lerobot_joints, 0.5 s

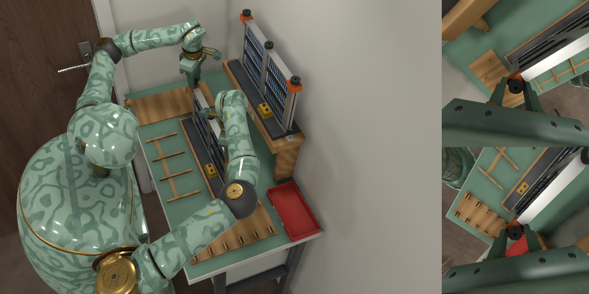R joints 115 -10 -91 69 -113 113 75, 462 117 218, 0 0 -100, 54 84 0, 35. L joints 106 78 -80 101 -135 133 -68, 448 453 218, 0 1 -100, -69 -72 -1, 35. Torso joints 264. Base. Camera 176 -625 1259, 20 58 -79, 95 -32 1
{"right_j1.pos": 114.9, "right_j2.pos": -9.7, "right_j3.pos": -90.7, "right_j4.pos": 69.4, "right_j5.pos": -112.7, "right_j6.pos": 112.5, "right_j7.pos": 75.4, "right_grip.pos": 32, "left_j1.pos": 106.2, "left_j2.pos": 77.5, "left_j3.pos": -79.8, "left_j4.pos": 101.3, "left_j5.pos": -134.9, "left_j6.pos": 132.6, "left_j7.pos": -68.2, "left_grip.pos": 32, "t1.pos": 263.8, "forward.pos": 0.0, "left.pos": 0.0, "turn_left.pos": 0.0}

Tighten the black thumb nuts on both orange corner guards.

{"right_j1.pos": 116.5, "right_j2.pos": -9.9, "right_j3.pos": -93.4, "right_j4.pos": 69.4, "right_j5.pos": -108.7, "right_j6.pos": 109.6, "right_j7.pos": 20.7, "right_grip.pos": 32, "left_j1.pos": 99.0, "left_j2.pos": 76.9, "left_j3.pos": -72.0, "left_j4.pos": 101.2, "left_j5.pos": -138.0, "left_j6.pos": 135.4, "left_j7.pos": -7.8, "left_grip.pos": 32, "t1.pos": 266.1, "forward.pos": -0.1, "left.pos": 0.0, "turn_left.pos": 0.0}
